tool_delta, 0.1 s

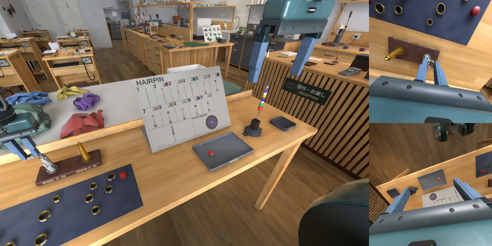R 195 104 329, 0 100 0, -93 0 -36, 110. L -466 345 320, 0 100 -1, -87 0 -50, 17. Base. Camera 475, 0 59 81, 100 0 0

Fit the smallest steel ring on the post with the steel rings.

R500500500 L475493499500499500492 B500500500
